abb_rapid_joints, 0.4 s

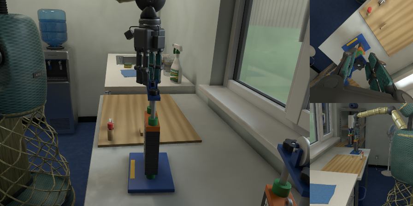R joints 138 25 30 76 -39 -75 50, 871 -291 314, 1 0 -100, 51 86 1, 35. Torso joints 619. Base. Camera 1065 -972 494, -23 91 -35, 97 26 4
MoveAbsJ [137.6,25.3,29.7,75.5,-39.1,-74.9,50.2], vmax, fine, tool0;
g_MoveTo 34.5;
Set_torso [619.0];
Set_base [0.0,0.0,0.0];

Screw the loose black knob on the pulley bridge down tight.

MoveAbsJ [138.8,20.9,23.5,74.2,-32.4,-72.7,77.9], vmax, fine, tool0;
g_MoveTo 22.6;
